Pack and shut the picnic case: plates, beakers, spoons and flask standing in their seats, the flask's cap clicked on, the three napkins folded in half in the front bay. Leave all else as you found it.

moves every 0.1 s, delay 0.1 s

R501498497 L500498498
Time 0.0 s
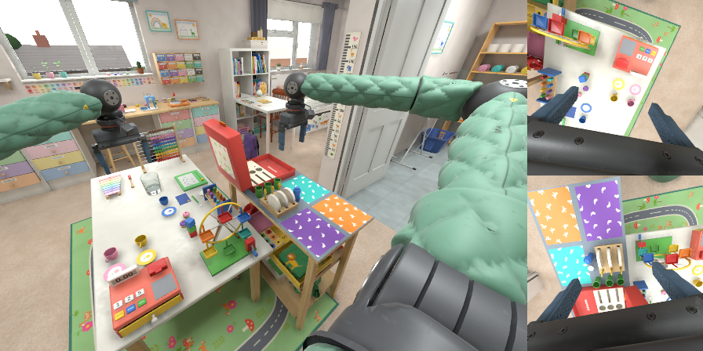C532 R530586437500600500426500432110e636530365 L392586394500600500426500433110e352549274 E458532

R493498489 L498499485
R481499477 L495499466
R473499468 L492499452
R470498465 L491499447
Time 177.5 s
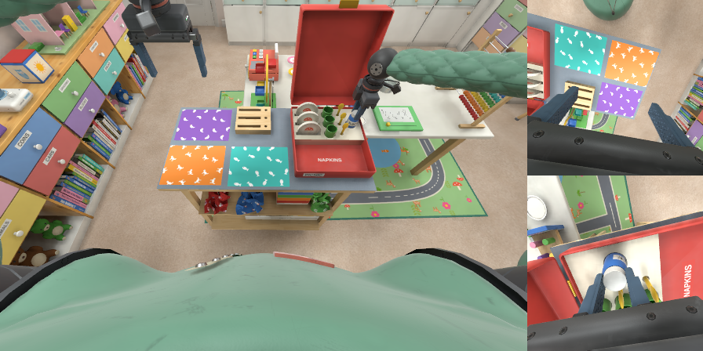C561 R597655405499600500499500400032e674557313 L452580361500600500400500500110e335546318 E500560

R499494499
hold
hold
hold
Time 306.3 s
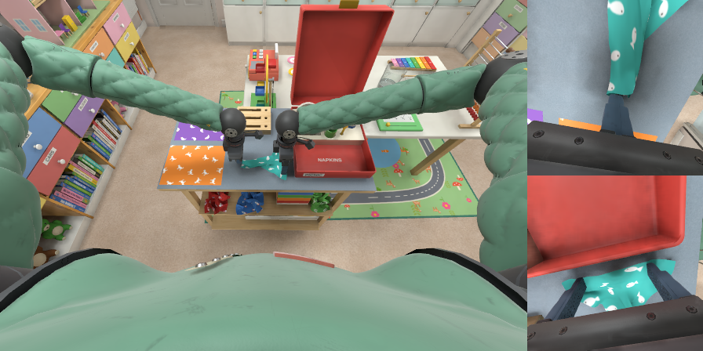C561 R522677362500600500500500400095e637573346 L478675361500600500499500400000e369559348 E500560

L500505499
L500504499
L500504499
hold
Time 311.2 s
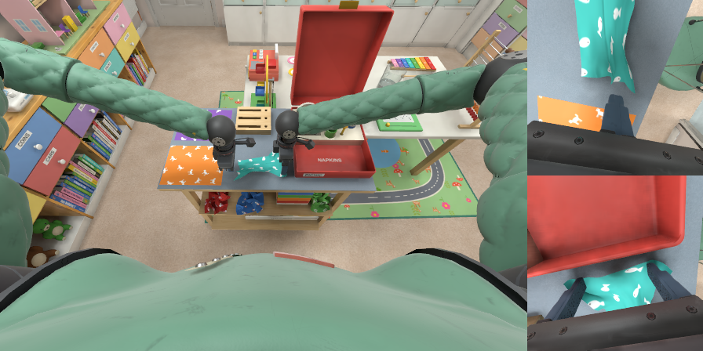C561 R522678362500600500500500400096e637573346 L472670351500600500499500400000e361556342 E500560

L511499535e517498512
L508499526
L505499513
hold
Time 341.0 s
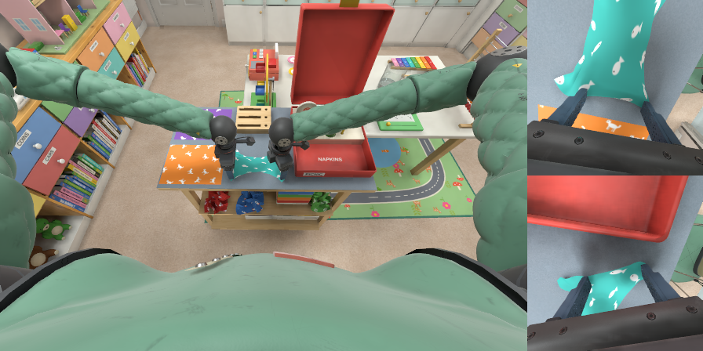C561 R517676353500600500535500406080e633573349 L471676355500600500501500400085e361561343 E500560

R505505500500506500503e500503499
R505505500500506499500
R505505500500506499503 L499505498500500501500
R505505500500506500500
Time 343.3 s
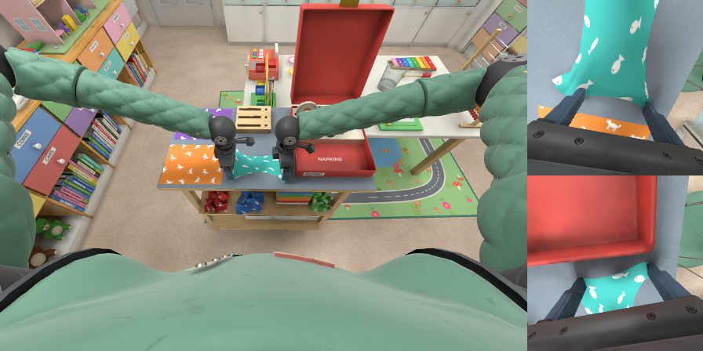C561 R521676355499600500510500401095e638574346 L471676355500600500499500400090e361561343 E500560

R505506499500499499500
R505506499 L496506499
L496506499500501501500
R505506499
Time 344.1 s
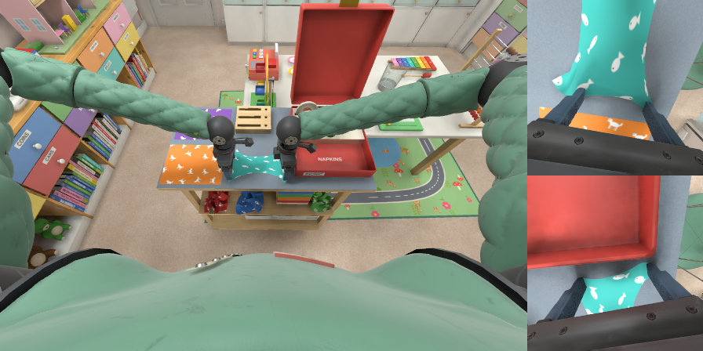C561 R522676355499600500512500401095e639574345 L470676355501600500495500400090e360561342 E500560

L495506499
hold
hold
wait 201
R504508499500499499500 L496507498500501501500e504501503
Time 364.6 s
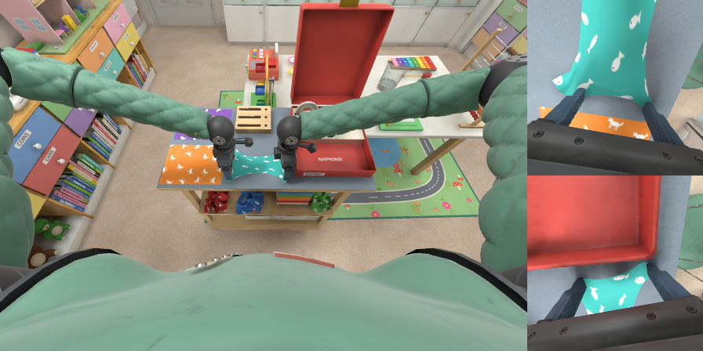C561 R523676355499600500512500401095e639574345 L470676355501600500494500400090e360560342 E500560

R504509499 L495508498
hold
R505509499 L495508499500501502500
hold
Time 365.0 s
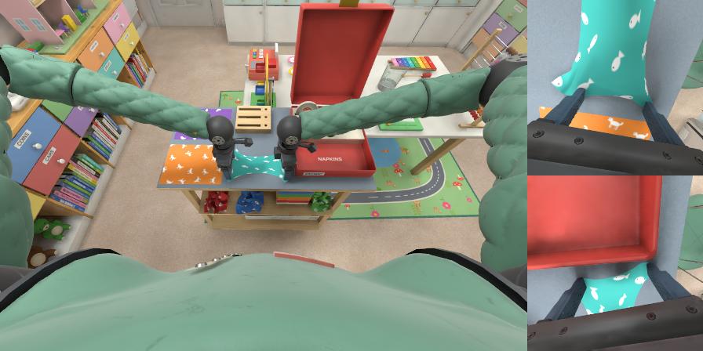C561 R523676355499600500513500401095e639574345 L469676355501600500494500400090e360559343 E500560

R505509499500499499500 L495508499500502502500
hold
R505509499 L495508499
R505509499500499498500 L494508499500501501500
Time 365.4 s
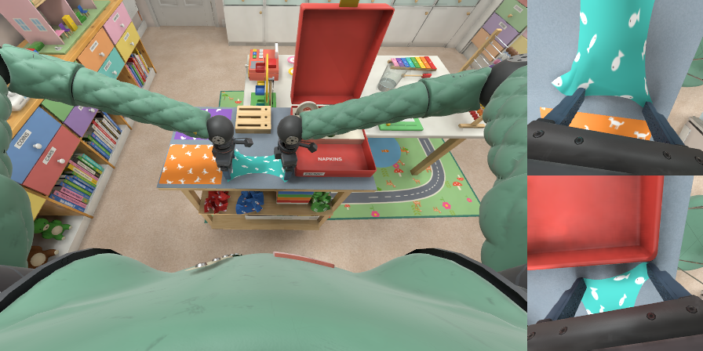C561 R523676355498600500514500401095e640574345 L469676355501600500492500400090e360559343 E500560

hold
R505509499 L494508499500501502500
L494508499500502502500
R506509499500499499500
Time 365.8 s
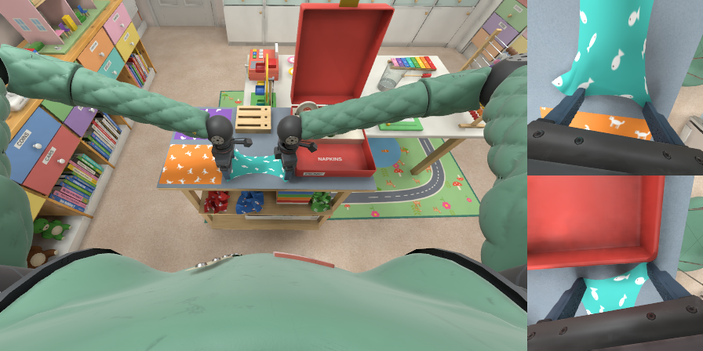C561 R523676355499600500515500401095e640574345 L469676356501600500490500400090e360559342 E500560

hold
hold
hold
R504506499 L496505498500499502500
R503504499500502498500 L497503498500498502500
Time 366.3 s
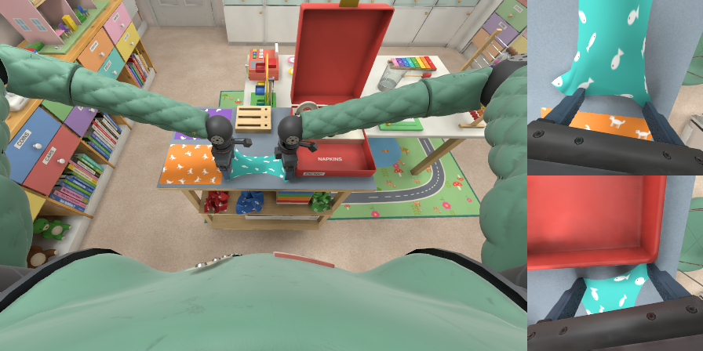C561 R523676355499600500516500401095e640574345 L468676356501600500490500401090e359559342 E500560

R502503499 L499502499500498502500
R500503499500502499500 L501502499500497501500
R500503498500502500500 L502502498499497501500
R499503498500502500500 L502502498499497500500
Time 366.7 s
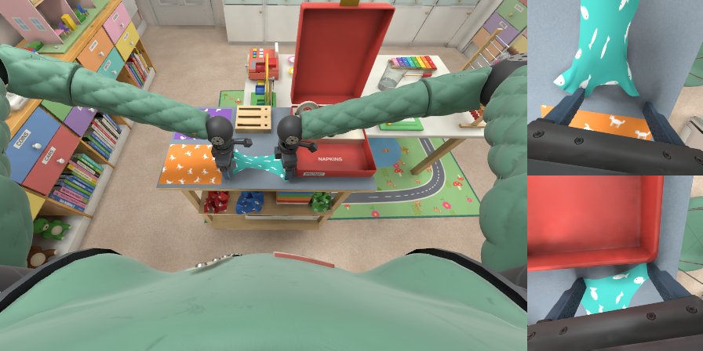C561 R523676355500600500513500401096e640574344 L468676355500600501492501400091e360559342 E500560

R498503498500502500500 L503502498499497500500
R498503498500502499497e494501504 L502502498499497500500
L502502498
L501502498499499501500
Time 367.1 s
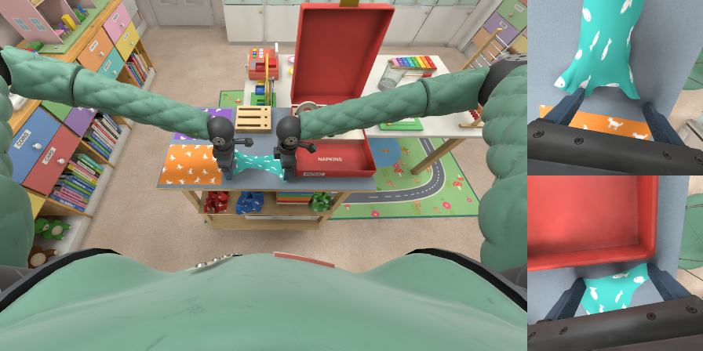C561 R522676355500600500511500401096e639574345 L469676355500600501496501400091e360560342 E500560

L500502498
hold
L500502498499500500500
hold
R500503499500500500503
hold
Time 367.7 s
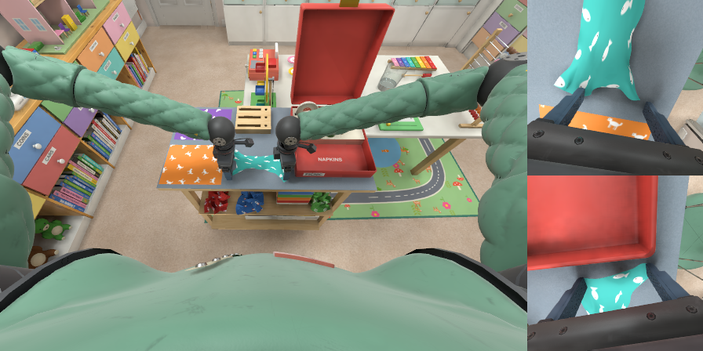C561 R522676355500600500510500401093e638574345 L469676355500600501497501400091e360560342 E500560

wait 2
R500501499 L500500498
R500499499 L500498498
R500497499 L500496499
R501493498500500500497 L500492499
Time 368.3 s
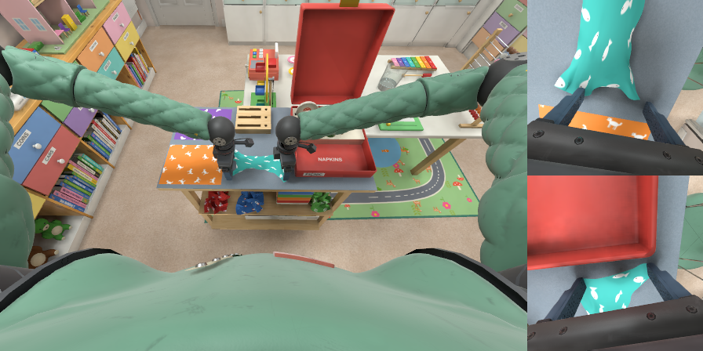C561 R522676354500600500511500401096e639574345 L469676354500600501497501400091e360560342 E500560

R500487498 L500487499
R500483498 L500483499
R500479499 L501479498
R500477500 L501477499e498486500
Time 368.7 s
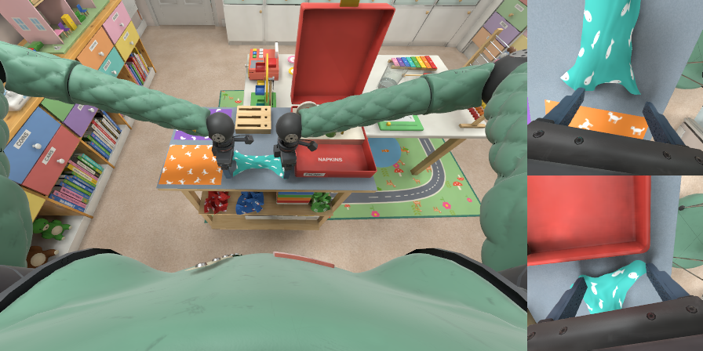C561 R522672354500600500510500401093e639571344 L469672354500600500497500400091e359557341 E500560

R500479499 L500479500
R501482499e500490501 L500482499
R501489499500500500503 L500489499
L501496499
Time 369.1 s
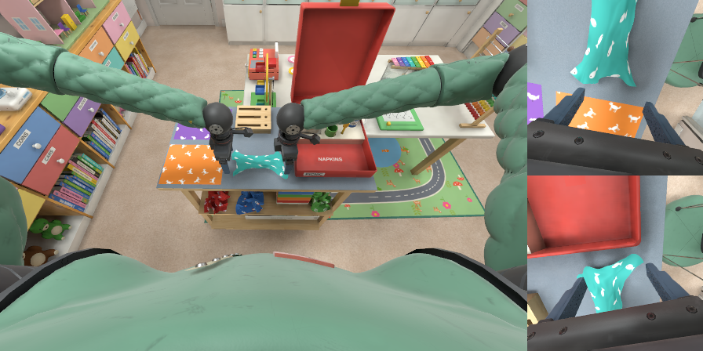C561 R522663354500600500511500401093e641566344 L469663354500600500497500400091e358551340 E500560

R500500499
hold
L500499499
hold
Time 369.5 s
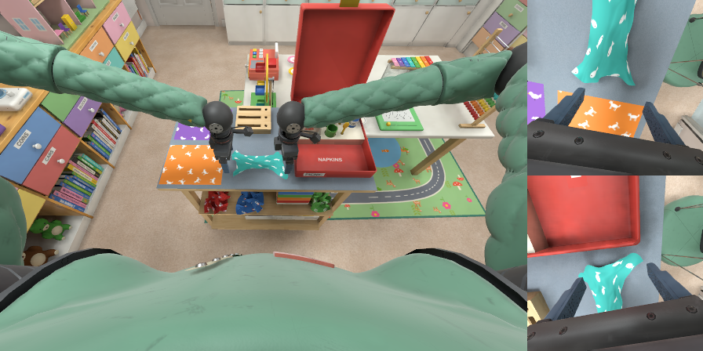C561 R522663354500600500511500401096e641566344 L470662354500600500497500400091e358551340 E500560

hold
R499498500500498500497 L501499498500503500500
R499498502500495501500 L501499498501506500500
R498497504499492501500 L502499497501509501500
R497496505499489501500 L503499495502512502500
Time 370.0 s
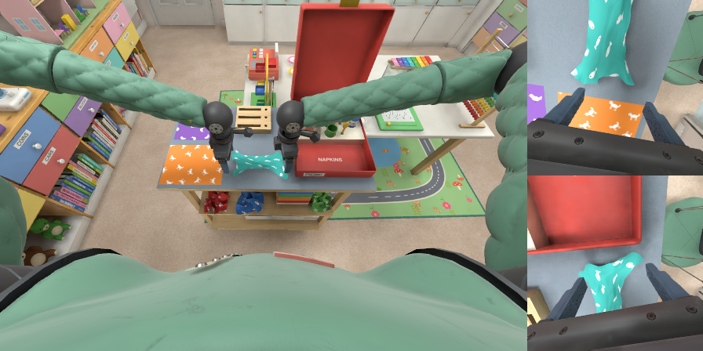C561 R522662355500600500514500401093e641566345 L470662354500600500492500400091e358551340 E500560

R496495506499487501500 L503498495502514502500
R496495506498485502496 L502498494502516501500
R496495507498485502500 L503498494502517501500
R496495507498485502500 L503499494502516502500e511493508
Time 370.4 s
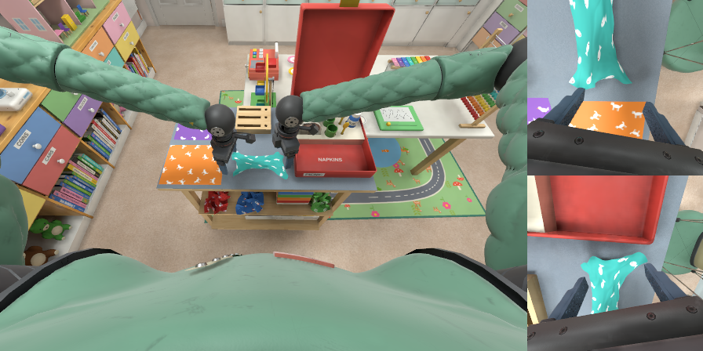C561 R521661358498600497532498405089e640564345 L471662352498600503472503404091e360550342 E500560

R496495507499485502500e494493505 L503499494501516502500
R496495507499484502496e491493506 L504499494501516502500
R496494507498485501500e493497505 L503498495502516502500
R496495506498485501500e492500505 L503498494502516501500
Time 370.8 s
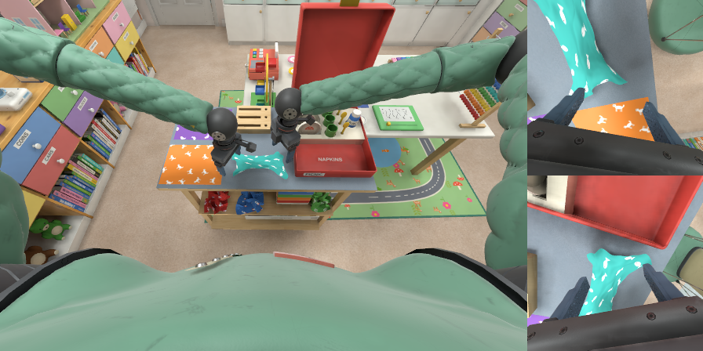C561 R519659361496600494553497415085e638560347 L472662350496600506450504414091e364546345 E500560

R496495506499485502500 L503499493502517501500
R496494507499485502496 L503499494502517502500
R496494507498485501500 L504498494502516502500e503505503
R496495507498484501500 L504498494502516502500e496515499
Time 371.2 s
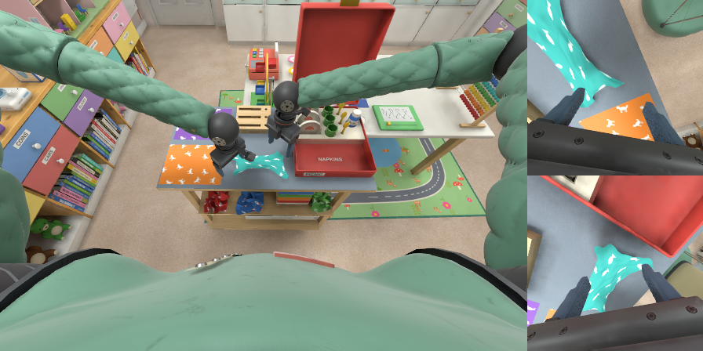C561 R517657364496599491571496429081e636559348 L473662348496599510430505429091e367544346 E500560

R496495507499484502500 L503499494502516501500
R496495507499485502496 L502500494502516502500
R496494507498485502500 L504498495502517502500
R497495507498485501500 L505498495502517502500
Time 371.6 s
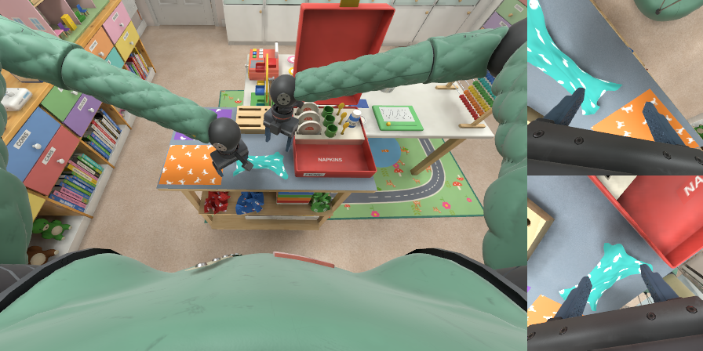C561 R515655368496599487585497448077e634558350 L475662346497599514415505448091e367547346 E500560

R497495507498485501500 L505498495502516501500
R496495507498484502496 L504499495501516501500e504501502
R496496506499484502500 L504499496501516502500e502503502
R495496505499485502500 L504499496502517502500e505501503
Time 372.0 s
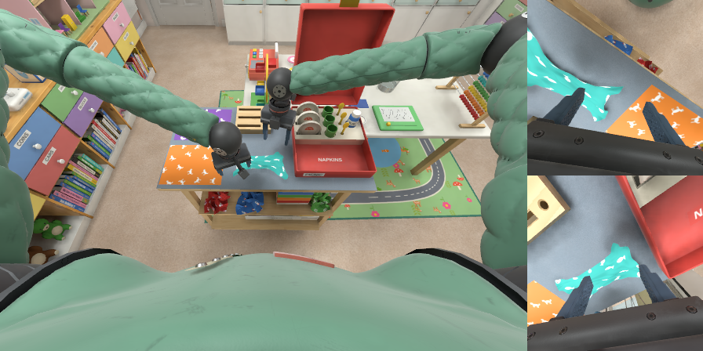C561 R514654371497599483595497469073e631558351 L476662344498599517405504470091e369546348 E500560

R495497505498485502500 L504499496502516502500e501506501
R495498504498485501497 L505499496502516502500e497512499
R492501503497488501500e484504508 L507500496503515501500e501510500
R486502504496490501500 L511499497504513501500e509504506
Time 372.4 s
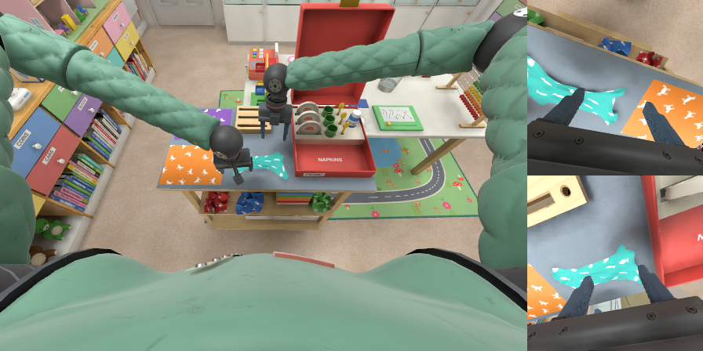C561 R512653373499598480600499491070e627558353 L478661343500598520400501494091e369548348 E500560

R481508502494495501500 L521500499505507501500
R476514498493498500500 L530502502507502500500
R478516495493500500500 L533504506508500499500
R480516492494500500500 L531505509507500499500
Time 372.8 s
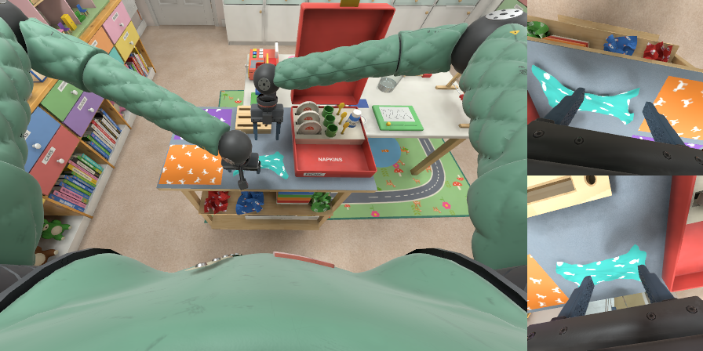C561 R504657375500596472600500501070e619561358 L487662343502596527400500506091e378551353 E500560

R485516490496500500500 L524507512505500500500
R490516488e488514503 L515508515503500500500
R494515487e491511502 L508510516
R495514487 L505511516
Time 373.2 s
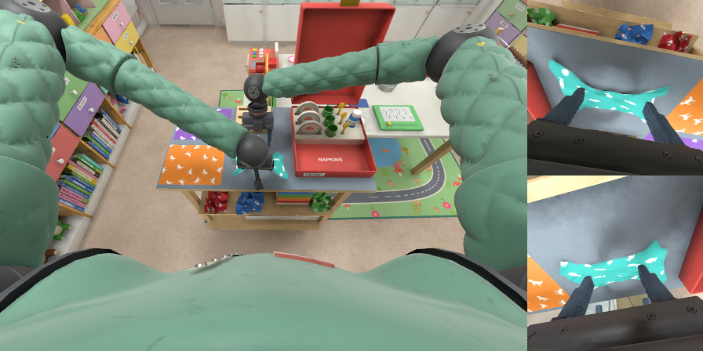C561 R497664371500594465600500501070e611568359 L497665348502594534400500506091e388556358 E500560

R496512488 L504510514
R498509491 L503506510e505500502
R499504495 L502502505e503500501
L501500501e499501500
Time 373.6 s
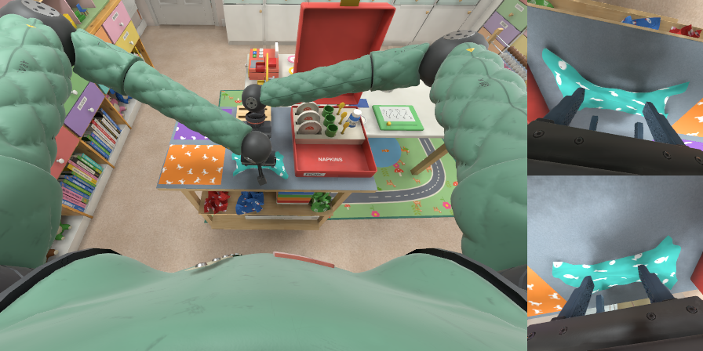C561 R495670366501594466600500501070e610571360 L499670355502594534400500506091e390557359 E500560

Le500501500
hold
R500500499
R500505499 L501504499
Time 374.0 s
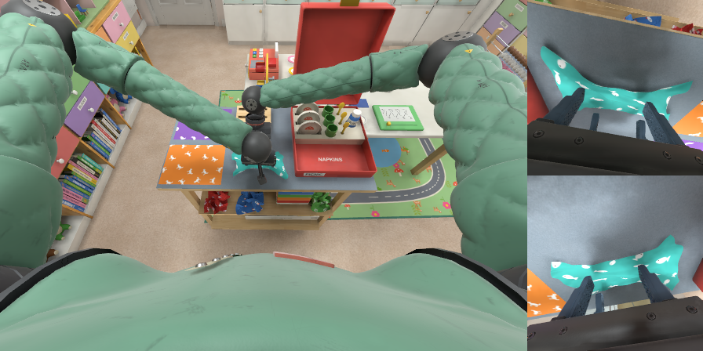C561 R495670366500594466600500501070e610571360 L499670355502594534400500506091e390557359 E500560

R500510499 L501510499
R501511499 L500511499
R501509499 L500509499
R500507499 L500507499
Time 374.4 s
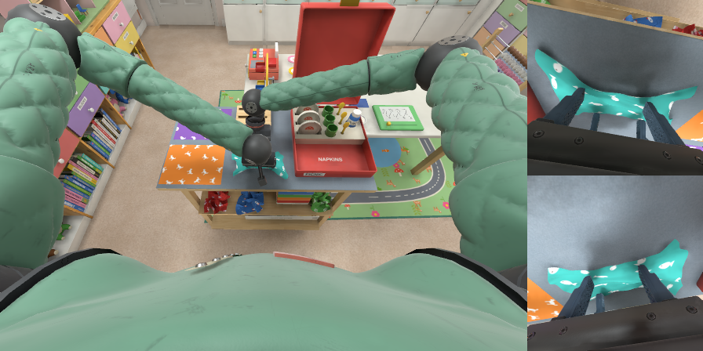C561 R495674366500594466600500501070e609574360 L499674355502594534400500506091e391560359 E500560

R500505499 L500506499
R500505499 L500505499
R500506499500500500503
R500506500 L500506498
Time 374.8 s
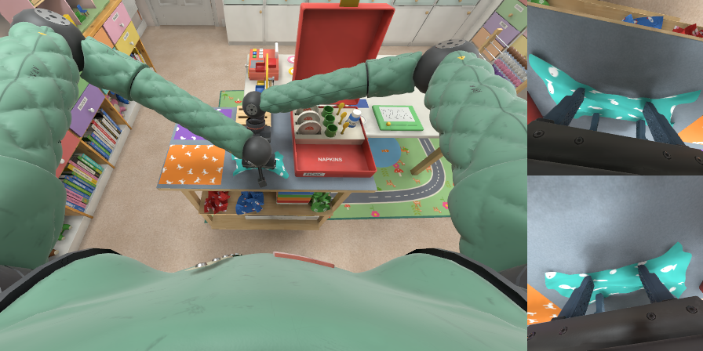C561 R495675367500594466600500501070e609575360 L499675356502594535400500506091e391561360 E500560

R501506502500500500504 L500506496
R501506503e498504500 L500506495
R502506503e498504500 L499506495499499500503
R502506503e498504500 L499506494
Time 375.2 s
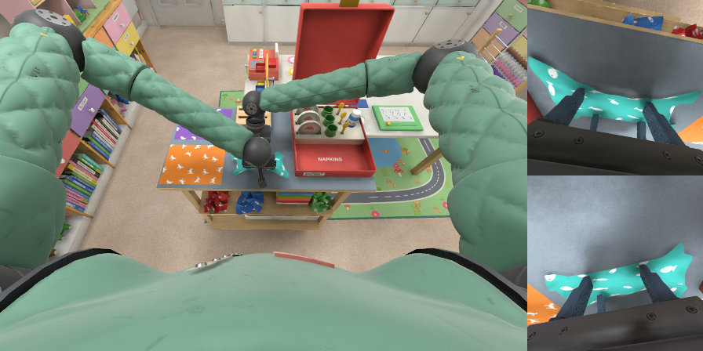C561 R495675368500594465600500501074e608575361 L499675356502594535400500506091e391562360 E500560

R502506503501501500504e498505500 L499506494
R502506504e498504500 L499506494499500500497
R502506503 L498506494
R502506503 L498506494499499500500
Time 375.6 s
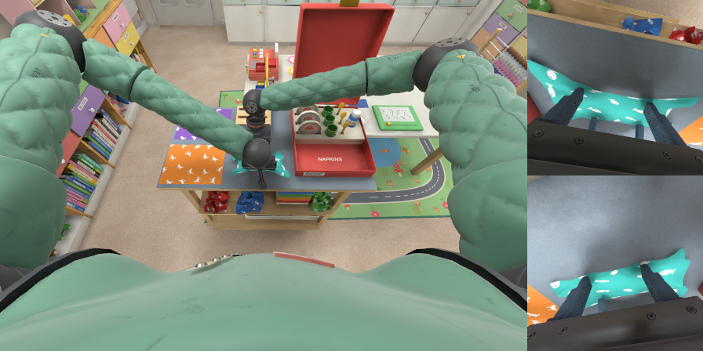C561 R495675369500594466600500500077e608574361 L499675354502594535400500506094e392562360 E500560

R502506503500500500504 L499506494
R502506503 L499506494499499500503
R502506503 L499506494499499500504
R502506503 L499506493
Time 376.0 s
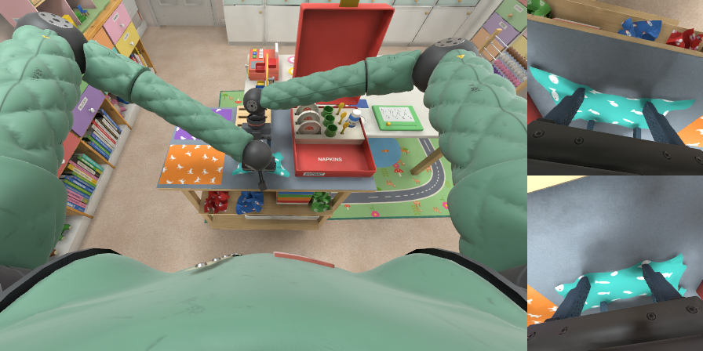C561 R496675371500594465600500500081e608575361 L498675353502594535400500504091e392563360 E500560

R502506503501500500504 L499506494
R502506503 L498506494
R502506503 L498506494499499500500
R502506503 L498506493
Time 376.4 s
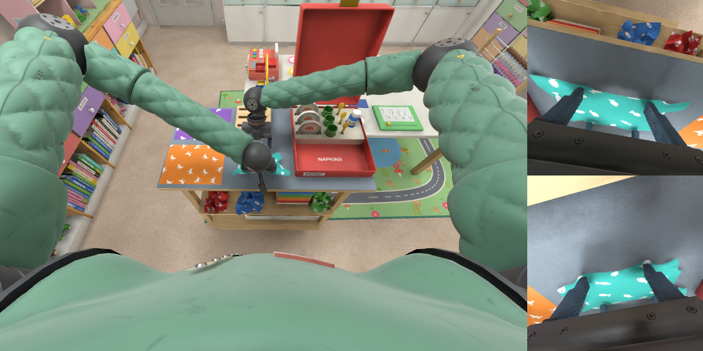C561 R496675372500594465600500500085e608575361 L498675351501594535400500504094e392563360 E500560

R502505504501501500504 L499506493
R502505504 L499506493
R502505504 L499506493498499500503
R501505503 L498506493
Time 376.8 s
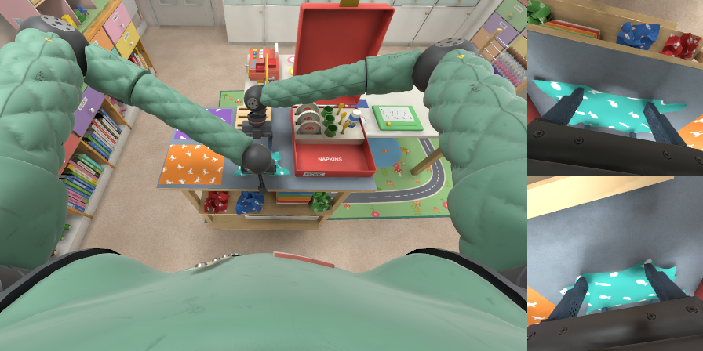C561 R496675374500594465600500499089e608575361 L498675350501593536400500503094e392564360 E500560

R501505503501500500504 L498506493
R502505504 L499506493
R502505504 L499506493499499500500
R502505504 L499506493
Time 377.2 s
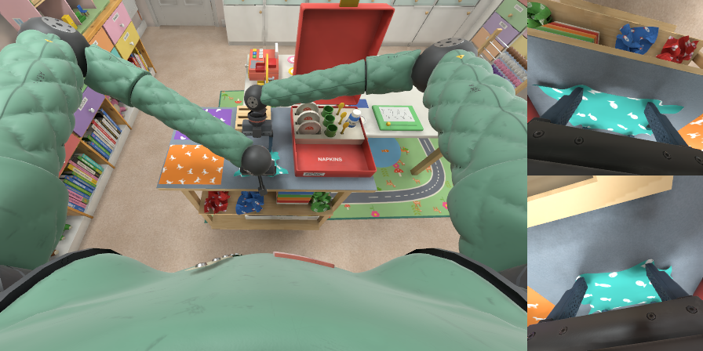C561 R496675375500594465600500499092e608575361 L498675348501594535400500502096e391565360 E500560

R501505504501500500504 L499506493
R501505505 L499506493
R502505504 L498506493
R502505503
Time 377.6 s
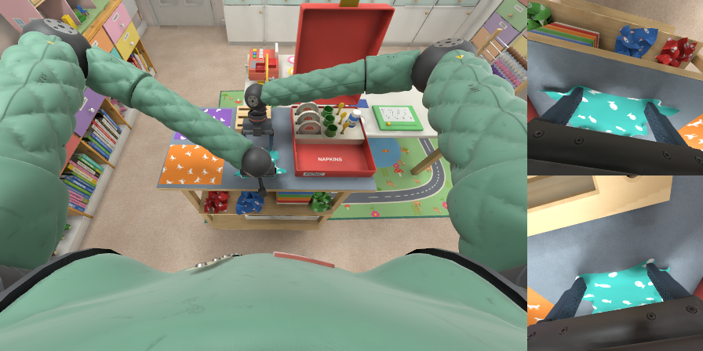C561 R496675377500594465600500500095e607575361 L498675347500593536400500501096e392566360 E500560

hold
R501505502 L499506496
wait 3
R501505501 L499506497
R501505500
L499505498
R501504499501501500497
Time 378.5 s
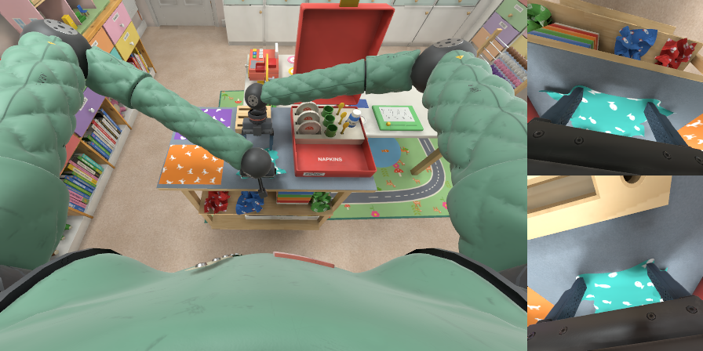C561 R496675377500594465600500500095e607575361 L497675346500593536400500501096e391566360 E500560

L499505499
R501504498 L499505500499499500497
hold
R501503497 L499504501
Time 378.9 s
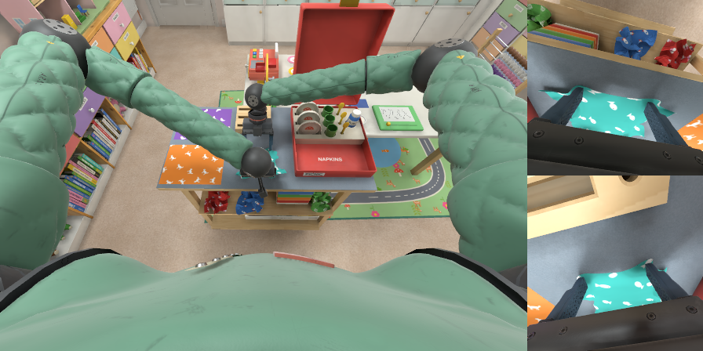C561 R497675377500594466600500499092e608575361 L497675346500594535400500501096e391565359 E500560

hold
R501503497 L499504501
R501503496 L499503502
hold
